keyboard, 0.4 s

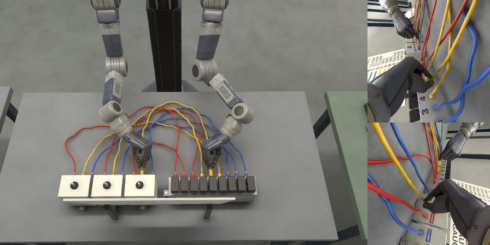R -159 1147 432, -2 64 -77, 100 -4 -5, 0, tips 16 38 126, 19 54 126, 6 45 63, -10 43 56, -22 42 51. L 107 1148 431, -1 67 -74, 100 4 2, 0, tips 15 -38 124, 16 -55 126, 6 -46 63, -10 -43 56, -22 -42 51. Base. Camera 1202, 0 88 47, 100 0 0

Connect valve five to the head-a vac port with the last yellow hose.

R> d7 r1 s7 i1 e7 L> a1 r2 s8 i2 q1
